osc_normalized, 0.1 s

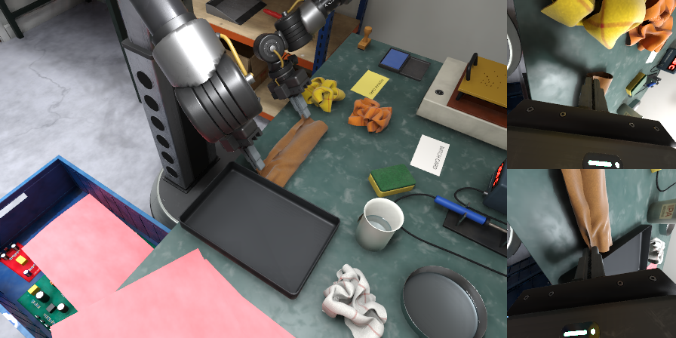R 331 -166 36, 62 0 -78, 78 0 62, 3. L 337 62 36, 62 -1 -78, 78 -1 62, 2. Base. Camera 637 -634 741, -35 51 -79, 83 56 0

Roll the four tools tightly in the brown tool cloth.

[0.007, 0.001, -0.017, 0.000, -0.022, -0.001, 0.94, 0.005, 0.001, -0.016, 0.001, -0.010, 0.001, 0.95, 0.000, 0.000, 0.000]
